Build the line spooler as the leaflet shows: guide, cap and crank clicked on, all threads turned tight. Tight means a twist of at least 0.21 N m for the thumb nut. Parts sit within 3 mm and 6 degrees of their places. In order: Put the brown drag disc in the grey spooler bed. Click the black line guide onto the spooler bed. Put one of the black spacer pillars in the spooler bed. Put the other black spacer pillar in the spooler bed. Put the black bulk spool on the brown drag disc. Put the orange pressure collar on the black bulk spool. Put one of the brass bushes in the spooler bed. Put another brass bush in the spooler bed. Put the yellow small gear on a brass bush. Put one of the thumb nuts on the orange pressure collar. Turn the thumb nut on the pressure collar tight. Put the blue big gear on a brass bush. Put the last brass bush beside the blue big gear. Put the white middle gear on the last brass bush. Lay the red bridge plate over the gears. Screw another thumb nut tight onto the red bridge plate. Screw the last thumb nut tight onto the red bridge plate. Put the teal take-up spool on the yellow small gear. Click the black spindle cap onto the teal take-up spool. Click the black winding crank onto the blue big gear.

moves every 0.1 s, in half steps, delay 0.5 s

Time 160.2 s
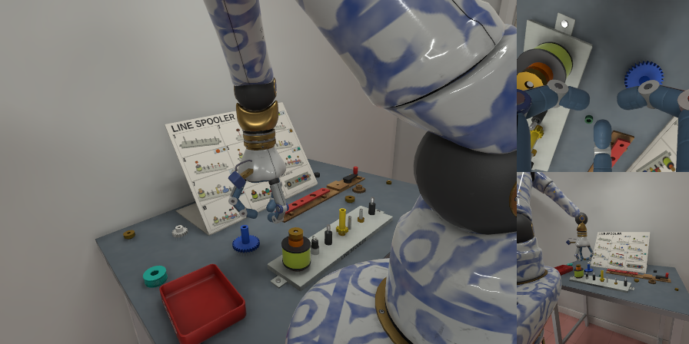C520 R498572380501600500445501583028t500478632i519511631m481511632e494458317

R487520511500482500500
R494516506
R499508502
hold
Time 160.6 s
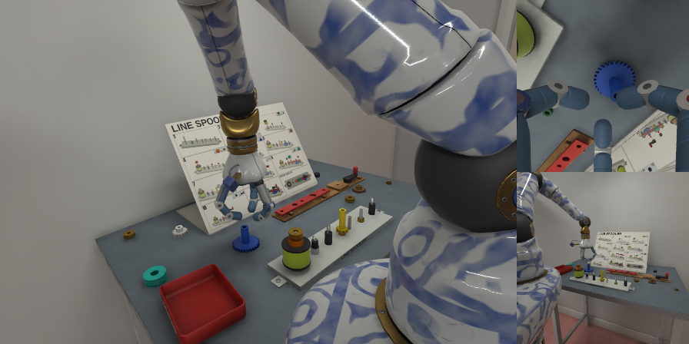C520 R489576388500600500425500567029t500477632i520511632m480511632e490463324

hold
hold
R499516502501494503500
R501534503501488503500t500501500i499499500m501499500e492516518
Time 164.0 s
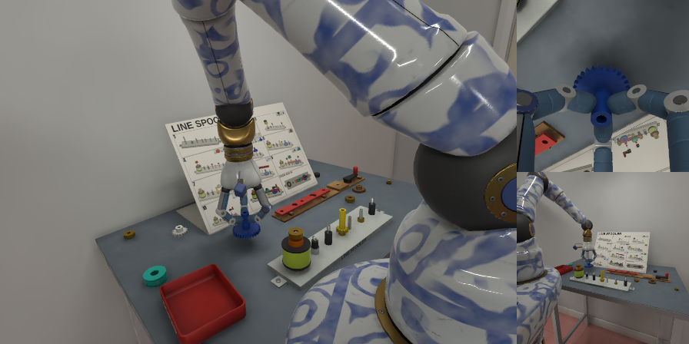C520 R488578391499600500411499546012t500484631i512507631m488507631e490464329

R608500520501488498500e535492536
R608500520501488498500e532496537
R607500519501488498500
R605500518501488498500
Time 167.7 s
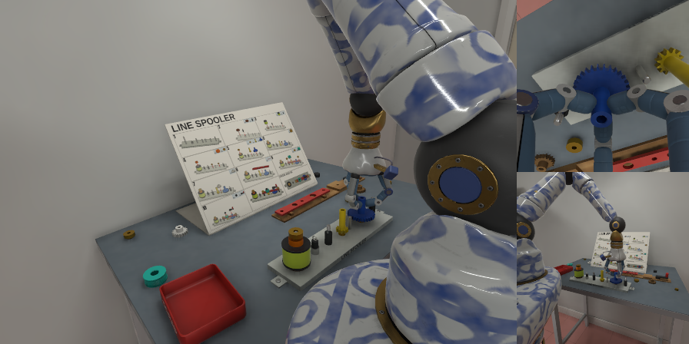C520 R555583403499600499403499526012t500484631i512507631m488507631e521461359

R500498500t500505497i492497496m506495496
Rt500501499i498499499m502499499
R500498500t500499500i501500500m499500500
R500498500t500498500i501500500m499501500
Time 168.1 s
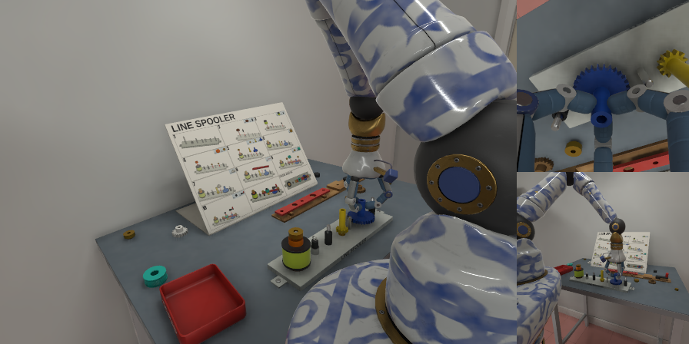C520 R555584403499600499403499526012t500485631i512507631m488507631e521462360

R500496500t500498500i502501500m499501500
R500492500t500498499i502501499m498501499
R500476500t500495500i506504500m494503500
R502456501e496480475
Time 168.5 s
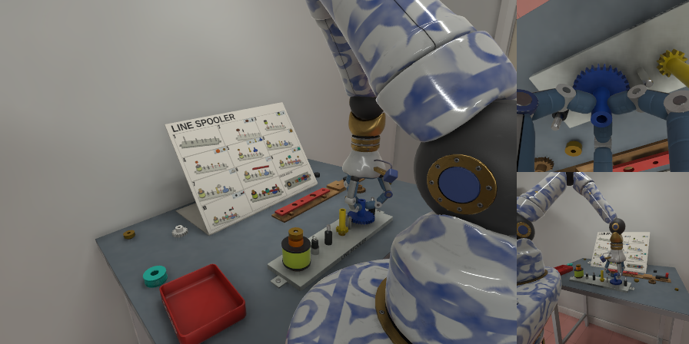C520 R555584403499600499403499526013t500484632i512507632m488507632e521462360

R510438510500502500500t500497501e499478474
R522434526500504500500t500500501m499501501e503486486
R538458554500504500500e512512520
R553492576500504500500e520540557
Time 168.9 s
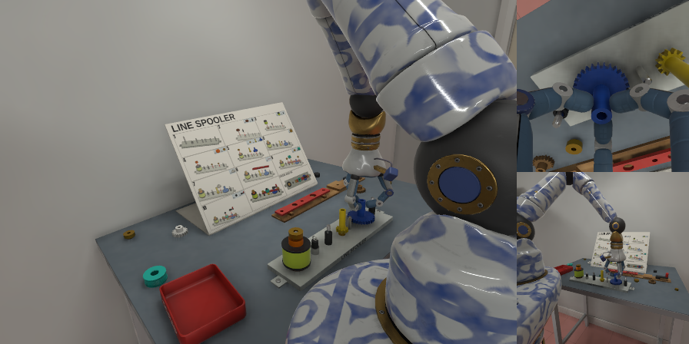C520 R555583403499600499403499526018t500481631i514508632m486509631e521461359

R562514586500506500500e528556576
R564522587500506500500
R564524587501506498500
R562524586503506499500
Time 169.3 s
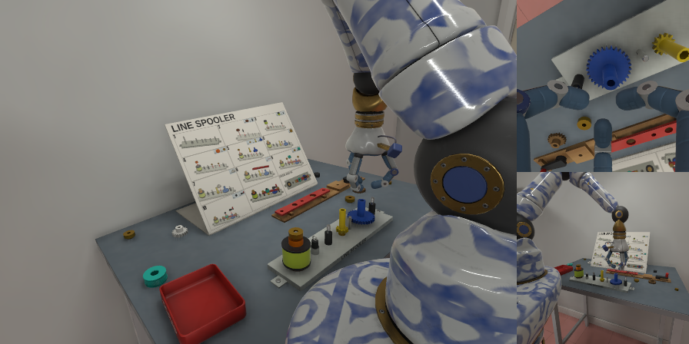C520 R558571407498600500404499527028t500478632i519511632m481511632e522457355

R563522584503506499500
R562524586e556576555
R562524586503504499500e561582551
R562526586504506500500e572586543
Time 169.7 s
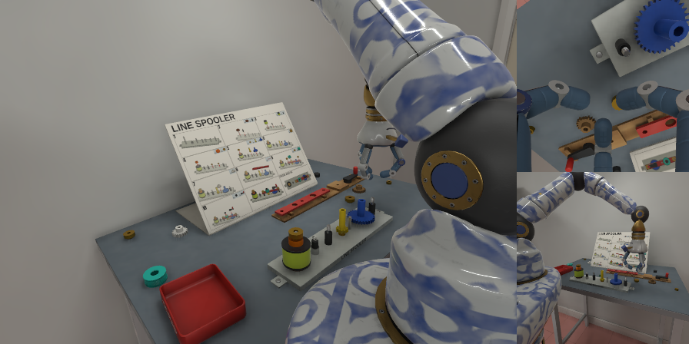C520 R571573425499600499405499531028t500478633i519511632m481511633e527468368

R561530583504506500500
R556534575503506499500
R540538555
R524538534504504500500
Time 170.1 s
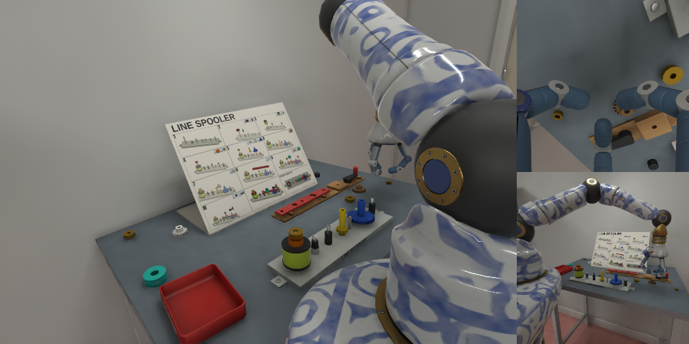C520 R584578443499600498406500534028t500478633i519511632m481511633e538483381

R511524518
hold
hold
hold
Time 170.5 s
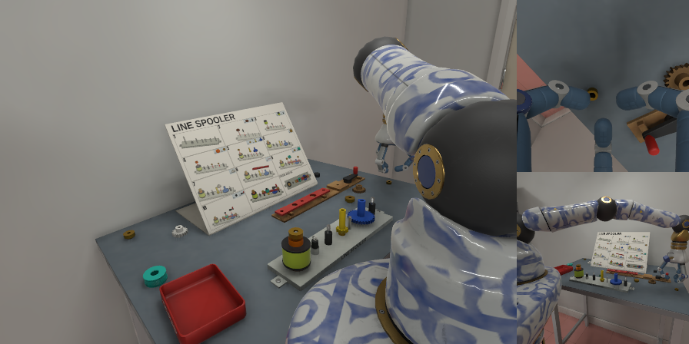C520 R596584459500600498408500538028t500478633i519511632m481511633e555503389

R498518503
R496536507501500498500t500501500i499499500m501499500
R497544505t500503499i498498499m503498498
R499536502t500501500i499499500m501499500
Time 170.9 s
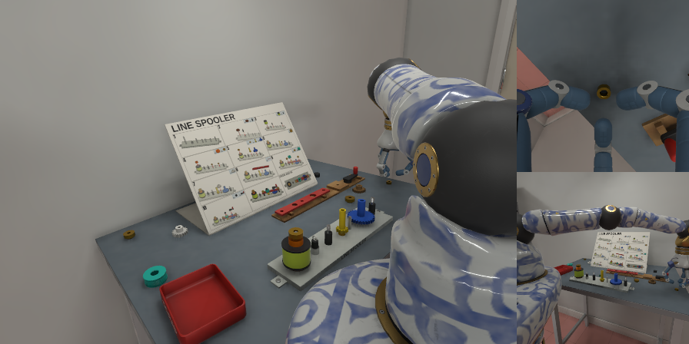C520 R598589462499600500408499539028t500478633i519511632m481511633e563512390

R500522500
Ri500500501
hold
hold
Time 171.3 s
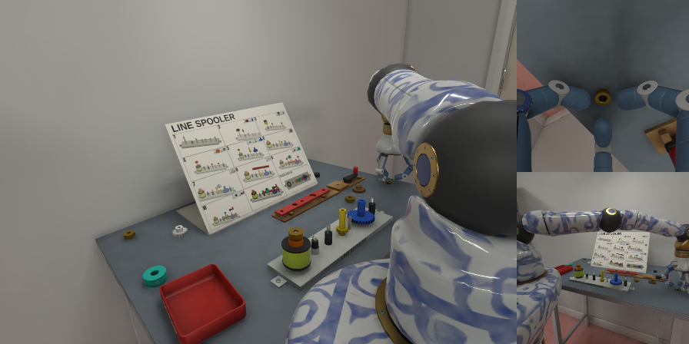C520 R598593463500600500408500540027t500479633i519511632m482511633e563515390

Rt500504501i496498501m504498501
hold
Rt500504500m504498500
Rt500504500i496498500m505497500
R500502500t500504500i496498500
Rt500504500i496498500m504497500
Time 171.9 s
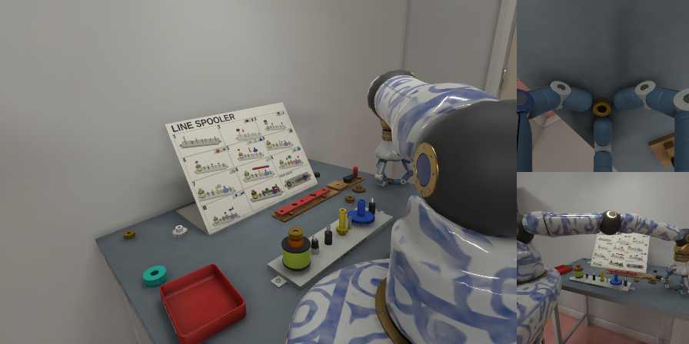C520 R598597463500600501408500540024t500480632i518510632m483510632e563518390

Rt500500499i498499498m502499498
R501504498t500502497i495498496m505497496
Rt500504496i492496494m508496494
hold
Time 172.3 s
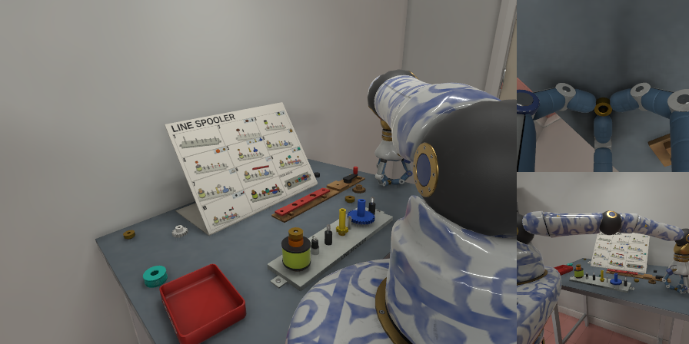C520 R598597463500600501408500540015t500484632i514508632m487508633e563517390

hold
Rm506496496
hold
hold
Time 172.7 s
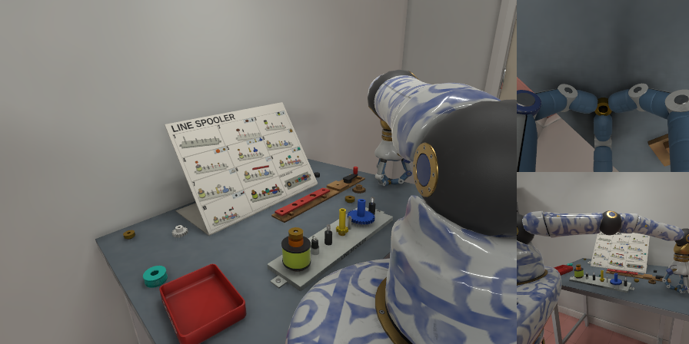C520 R597597463500600501408500540012t500485632i513507632m489507632e563518390

R500484500t500503498i495497497
R498464496t500503499m505497497
R488442484500494500500t500502499i496498498m504498497
R476432470500486500500
R460438450500482500500m504498498
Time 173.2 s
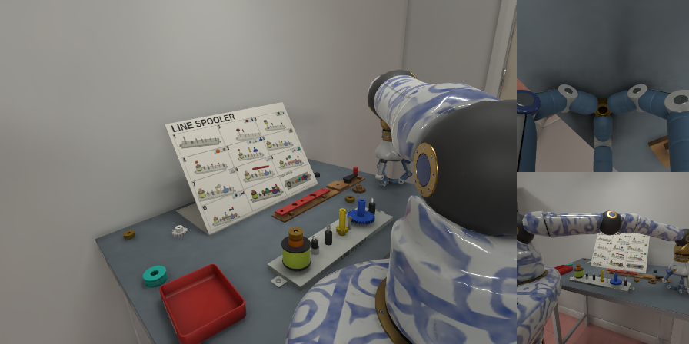C520 R598597463500600501408500540011t500486631i512507631m489506632e563518390

R447454431498480499500i496498498m503498498
R437472421498478499500e417404464
R434484417497478501500i497499498e426420460
R435490415497478501500
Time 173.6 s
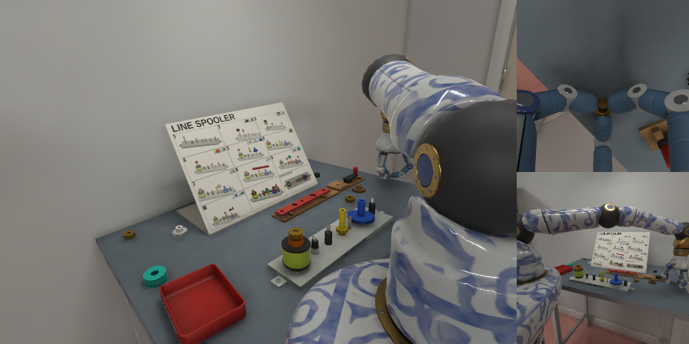C520 R596589461500600501407499537011t500485632i513506632m489506632e560511390

R435490415498478499500
R434490417497478498500
R435490415496478500500
R434492417497478501500e463444443
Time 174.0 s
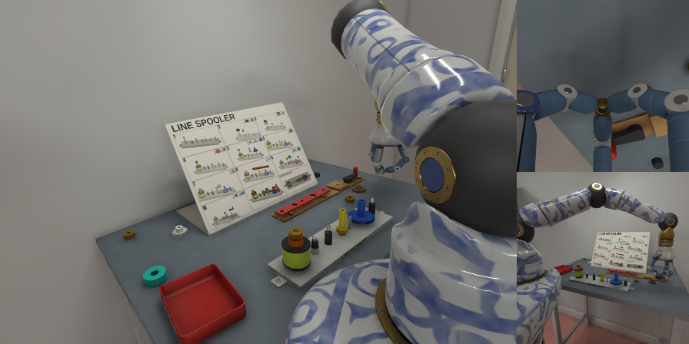C520 R585580446500600502403499523011t500485632i513507632m489506632e544488384

R435490415497478501500e465448439
R435490415498478499500e472450436
R436492418498478499500e479452435
R436498418497478501500e484458438
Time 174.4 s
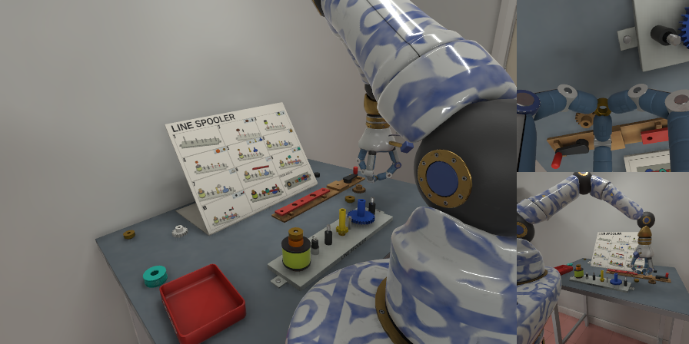C520 R571578429500600502400500507012t500485632i513507632m489506632e532473374

R439504424497480501500i497498498e489468446
R455516445497482501500e493484468
R471522465497486501500e495496493
R488516484
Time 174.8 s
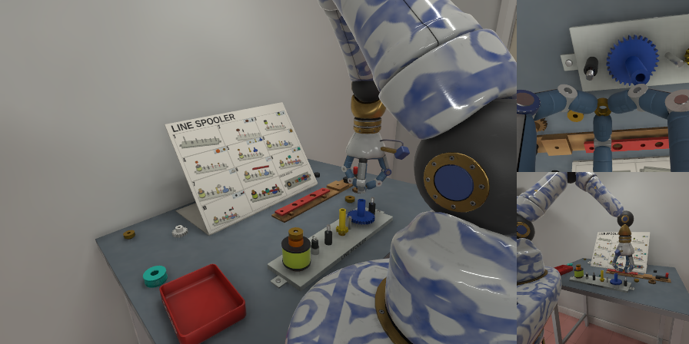C520 R558576411500600502400500491012t500485632i513507632m489506632e526461360

R496506495500498500500
hold
R500500500
hold
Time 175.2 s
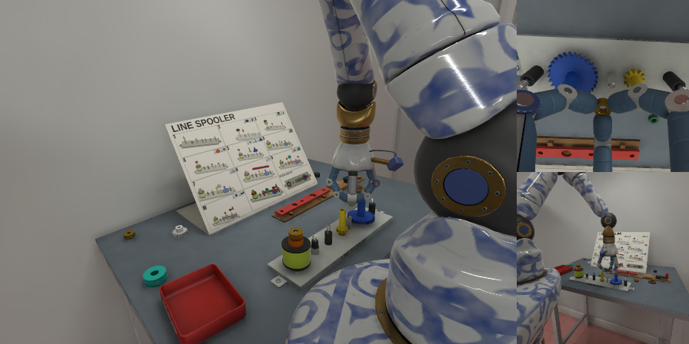C520 R547578397500600501403500478012t500485632i513507632m489506632e523454349

R500504500
R500510500
R502512501
R503512499
R501510498498500499500
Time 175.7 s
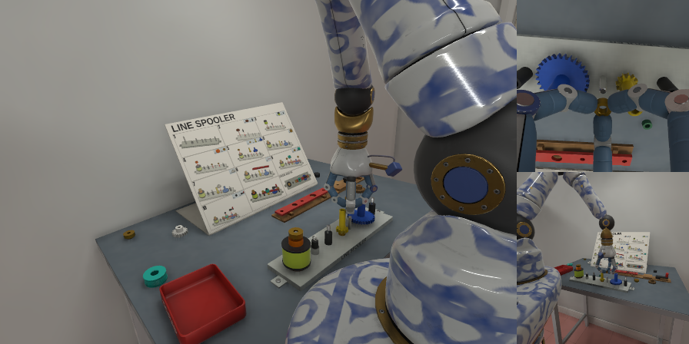C520 R546580396500600501403500476012t500485632i513506632m489506632e523454350

R501510498
R500512500
R500512500
R500508500
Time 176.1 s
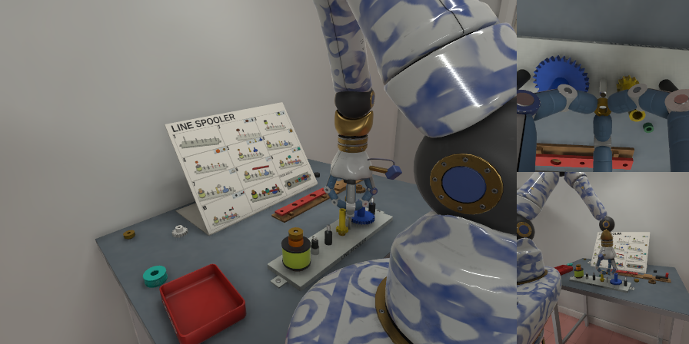C520 R546582396500600500403500476012t500485632i513506632m489506632e523454351

R500504500
R500504500
R500506500
R500508500
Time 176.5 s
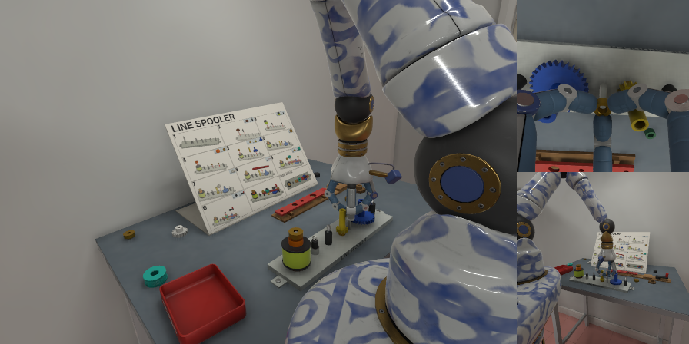C520 R547584396500600500403500476012t500485632i513506632m489506632e523456353

R500510500
R500510500
R500510500
R500508500
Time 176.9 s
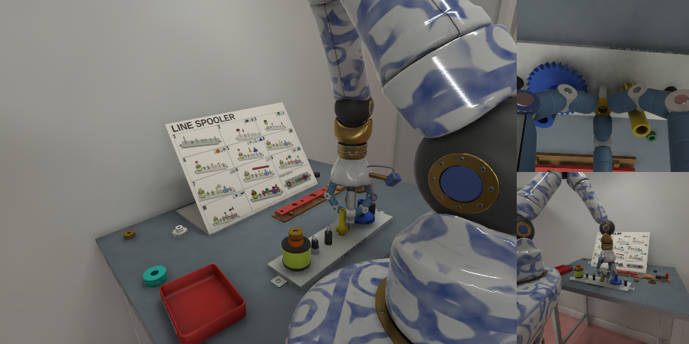C520 R546586396500600500403500476012t500485632i513506632m489506632e523457354

hold
R500502500
R500504500
hold
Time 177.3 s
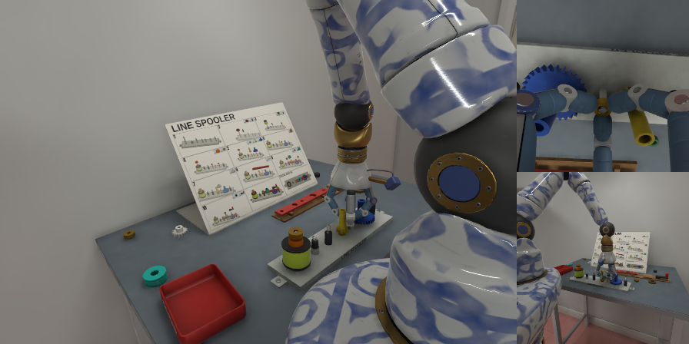C520 R546588396500600499403500476012t500485632i513506632m489506632e523458356

hold
hold
R500498500t500501499i498499499m501499499
Rt500501500i499500500m501500500
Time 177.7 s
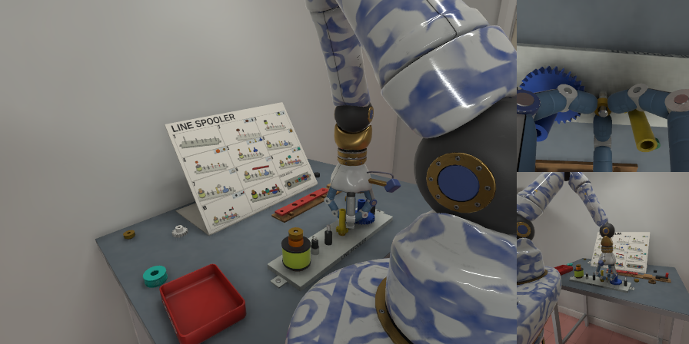C520 R547589395500600500403500476012t500485632i513506632m489506632e523458356

R500498500t500499500i501500500m499500500
R500494500t500498500i502501500m499501500
R500474500t500497500m498501500
R500448500t500497500i503502500m497501500
R501420498500502500500i502501500m496502500e497464441
R497404498500506500500i501502500e497460427
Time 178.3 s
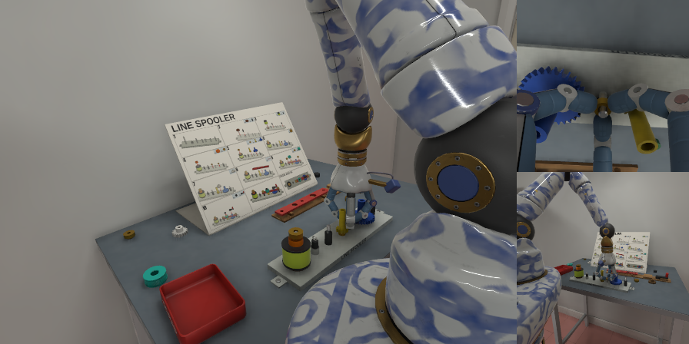C520 R546589396500600500403500476012t500485632i513507632m489506632e523458357

R467412497500510500500t500496500i504503500m495504500
R436432500498512499500
R407462502498512499500
R390484500498512499500
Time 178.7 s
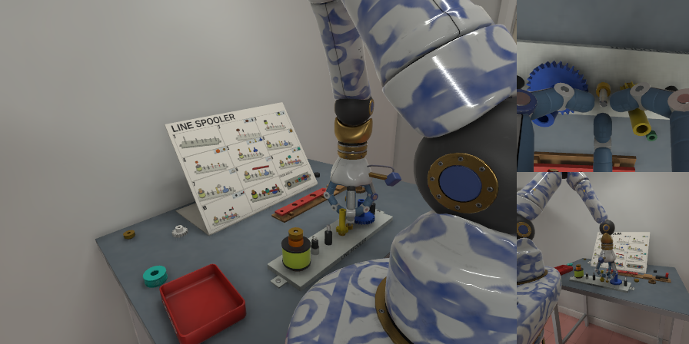C520 R546583396500600500403500476017t500482632i515508632m487507632e523455352

R384496499500514500500
R384498499499514502500e449516480
R383500500499514502500e445520483
R383500500502512501500e447522484
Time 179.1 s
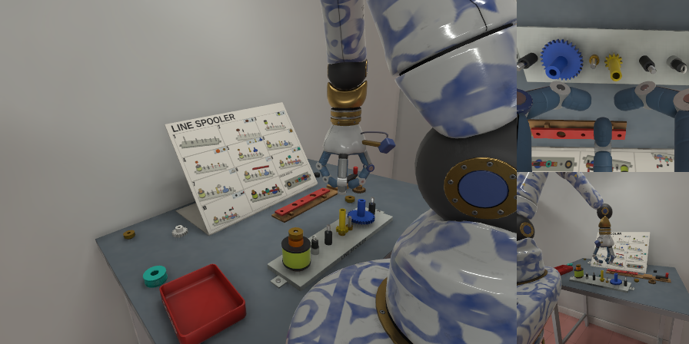C520 R540566395500600501402500482027t500478632i519510632m482511632e522448338

R385498500502512501500e451522486
R385498500501512503500e451526486
R385500500501514503500
R387500501499514502500
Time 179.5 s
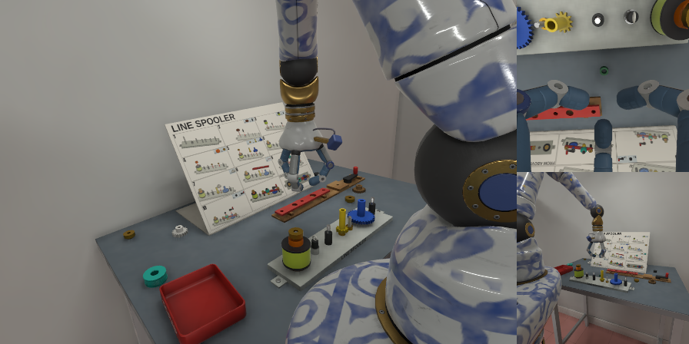C520 R517564396501600500400501491029t500477632i520511632m481512632e513450332

R385500500499512502500
R385500500501512503500
R386504502502512501500e449548497
R389510506502512501500e447558504
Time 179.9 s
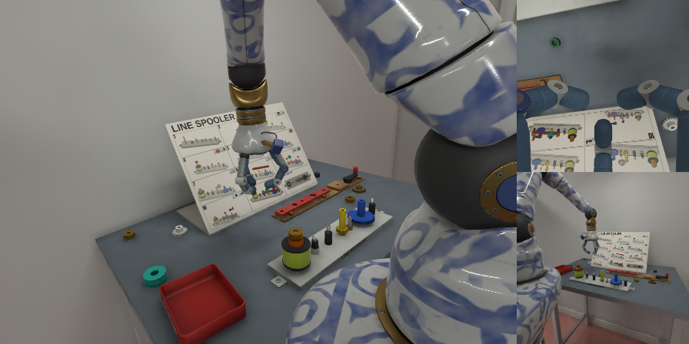C520 R492564396501600501400501501029t500477632i520511632m481512632e501455329

R396526517501514503500e450566520
R413544529501514503500
R436566540501512503500
R458582545501512503500
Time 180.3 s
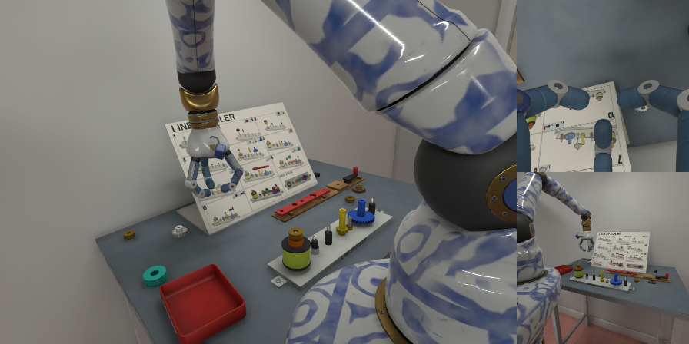C520 R468564396501600500401501511029t500477632i520511632m481512632e491463327

R478574538501510503500
R491558525502506504500
R497532510
hold
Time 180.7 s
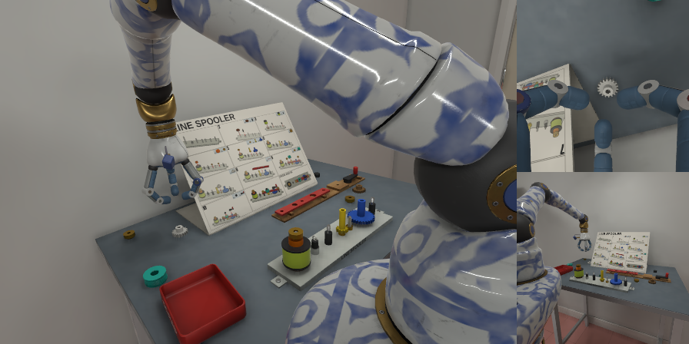C520 R446569399502600501402502520029t500477632i520511632m481512632e480477331

R501500503500500500500
hold
hold
R509516505500506500500
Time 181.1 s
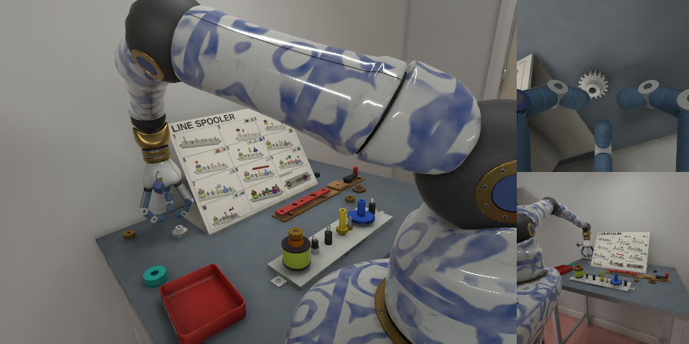C520 R440584406501600501404501527029t500477632i520511632m481512632e476490339

R517532507500512500500t500501500i498499500m501499500
R512542507500510500500t500502499i497499499m502498499
R503538502502506501500t500501500i499500500m501499500e491522500
R500522500t500502499i498499499m502499499
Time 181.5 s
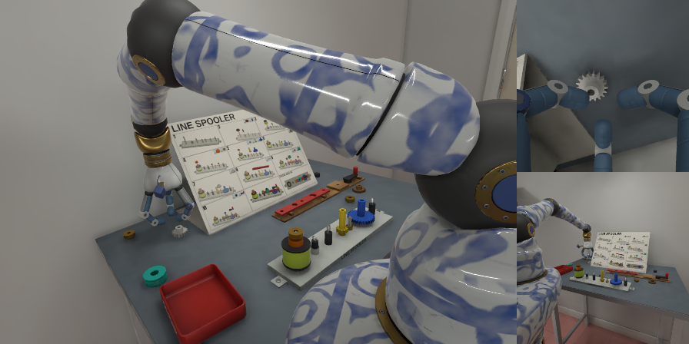C520 R440585407501600501404501527029t500477632i520511632m481512632e476491340

Rt500500501i500500501m500500501
hold
hold
R500500500t500502500i498499500m502499500
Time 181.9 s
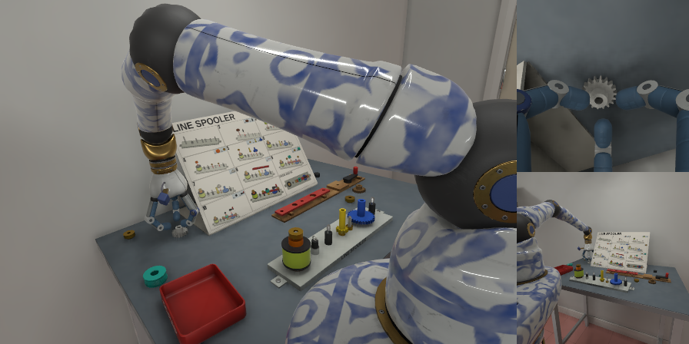C520 R442591408501600501406501533027t500478632i519511632m481511632e475494341

R500502500t500502499i498499499m502499499
Rt500504498i495497497m505497497
Rt500504500i496498500m504498500
Ri497498501m503498501
Rt500498501i497498501m498501501
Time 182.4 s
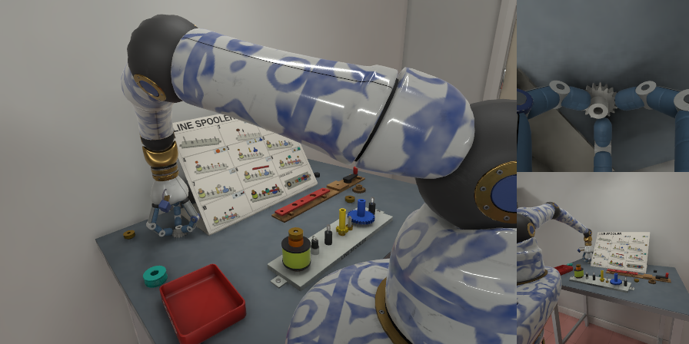C520 R442594408501600502406500534026t500479633i518511633m482511633e474496341

Ri496498500
Ri496498500
Ri496498500
Ri496498500
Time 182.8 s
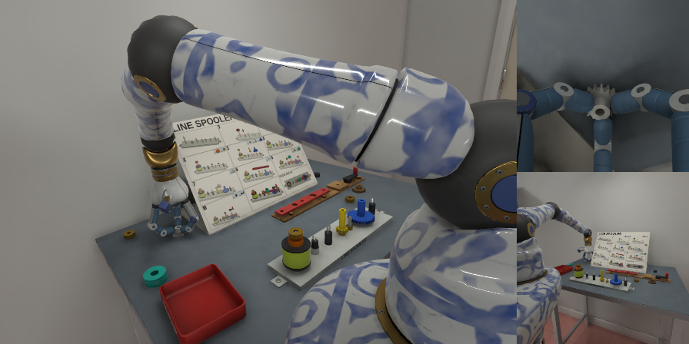C520 R442594408501600502406500534017t500483632i514508632m486509632e474496341

Ri496497500
Ri496497500
Ri496497500
Rt500504499i498499498m503498499
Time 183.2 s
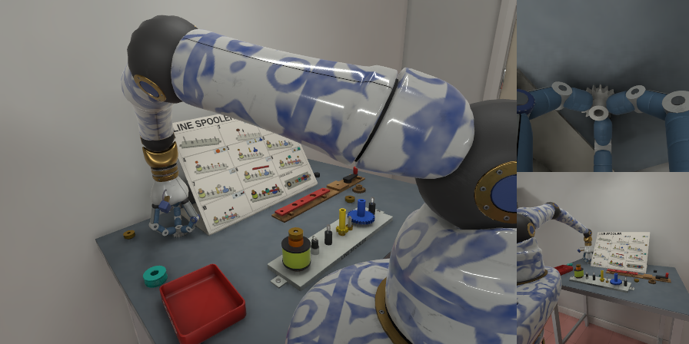C520 R442594408501600502406500534017t500481632i510506632m484509632e474496341

Rt500506498i496498496m506496497
Rt500505500i499500500m504498500
Rt500501499i498499500m502498499
Rt500503497i495497497m505496496
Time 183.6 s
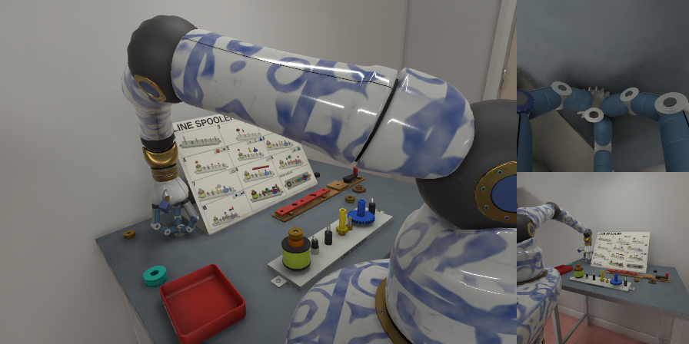C520 R442594408501600502406500534014t500480632i506503633m484510632e474496341

Rt500506495i492495493m508494493
Rt500507496m508494494
Ri494497495
Rm507493495
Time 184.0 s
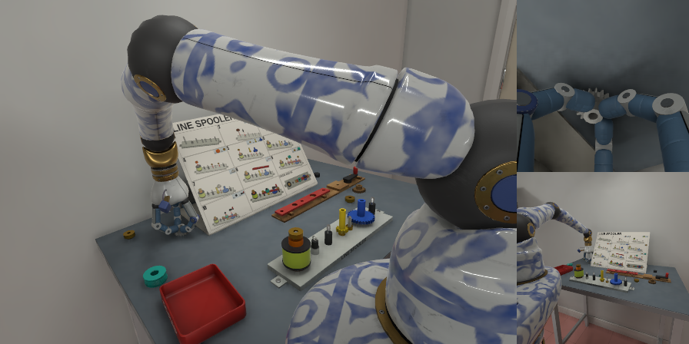C520 R442594408501600502406500534010t500483633i504502631m485510633e474496341

hold
hold
R500476500
R503448499
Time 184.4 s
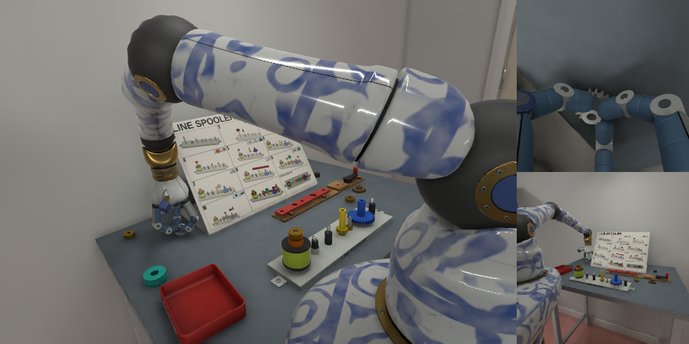C520 R442594408501600502406500534009t500483632i502502631m486510632e474496341

R505418496500498500500t500506497i494496496m507495496
R509400492500496500500t500504499
R517396482500492500500t500499503i504503504m499501503e519438470
R516434484498492499500t500503503m502500503e513460477
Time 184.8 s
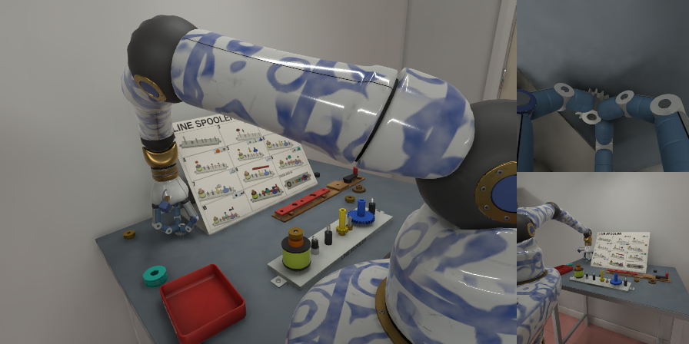C520 R442594408501600502406500534009t500483632i502502631m486510632e474496341

hold
Rt500505500m504498500
Rt500506499m505497499
Rt500506499m505497499
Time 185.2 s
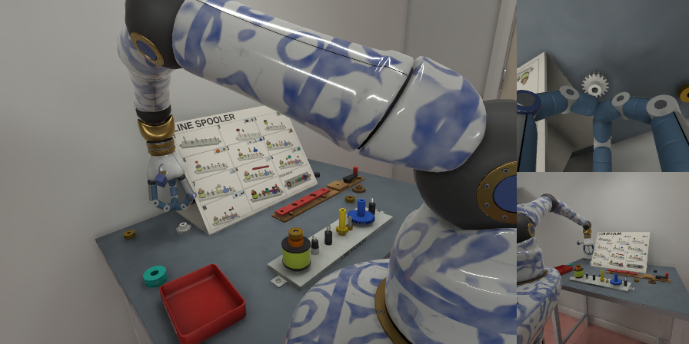C520 R443576407500600502405500532001t500487630i499499629m489505630e477486338

R500502500501502498500t500497499i507503500m499500499
R498514503506506494500t500491499i511505500m493504499
R496524507510508490500t500486500i514507500m490506499
R495532509512510486500t500490500m491505500
